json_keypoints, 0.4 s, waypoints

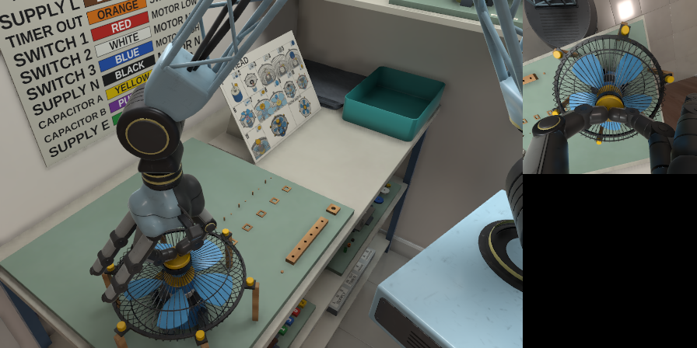R 461 405 197, 1 1 -100, 9 100 1, 0, tips 0 -14 156, 30 123 159, 0 7 158, -30 125 157. Base. Camera -1 584 763, 61 -49 -63, -61 -79 2
{"arm": {"points": [460.3, 404.7, 316.6, 460.1, 395.4, 196.6, 461.9, 415.4, 196.7], "thumb": [0.0, -14.2, 156.2], "index": [30.3, 122.9, 158.7], "middle": [0.0, 6.6, 158.4], "ring": [-30.3, 124.7, 157.0]}, "base": [0.0, 0.0, 0.000]}

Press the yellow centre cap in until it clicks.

{"arm": {"points": [459.7, 404.9, 324.1, 458.7, 387.8, 203.9, 461.8, 423.6, 204.2], "thumb": [0.0, -21.8, 158.9], "index": [30.3, 124.4, 157.6], "middle": [0.0, 20.9, 160.5], "ring": [-30.3, 124.8, 156.9]}}
